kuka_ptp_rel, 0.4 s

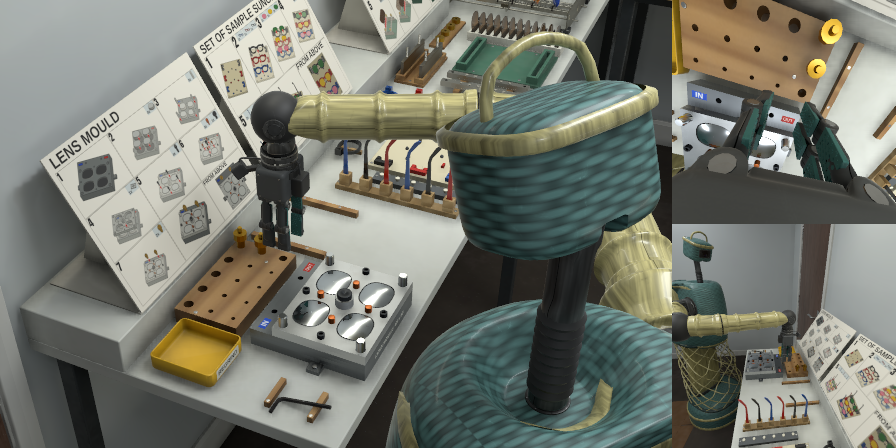R joints 98 30 84 89 -83 -88 21, 832 -63 118, -1 0 -100, 61 -79 -1, 38. Torso joints 584. Base. Camera -404 477 1115, 72 -37 -59, -47 -88 -1

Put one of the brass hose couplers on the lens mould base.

PTP_REL {A1 -1.70, A2 -5.24, A3 0.36, A4 -11.04, A5 -0.65, A6 -0.02, A7 -5.70}
SET_torso({t1 3.9})
